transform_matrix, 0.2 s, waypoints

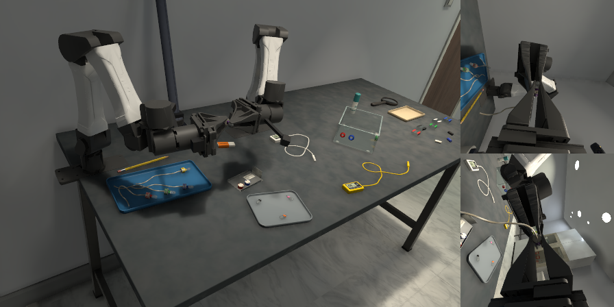R 312 -29 227, 19 98 9, -2 -8 100, 16. L 336 -13 227, -2 -99 11, -4 11 99, 8. Camera 941 -508 634, -65 54 -54, 57 81 12
right matrix: -0.981 -0.025 0.192 0.312 0.194 -0.082 0.978 -0.029 -0.008 0.996 0.085 0.227; gripper: 0.016
left matrix: 0.999 -0.039 -0.017 0.336 -0.013 0.115 -0.993 -0.013 0.041 0.993 0.114 0.227; gripper: 0.008

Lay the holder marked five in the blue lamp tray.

right gripper: 0.012
left matrix: 0.999 -0.038 -0.014 0.337 -0.009 0.115 -0.993 -0.013 0.039 0.993 0.114 0.227; gripper: 0.022
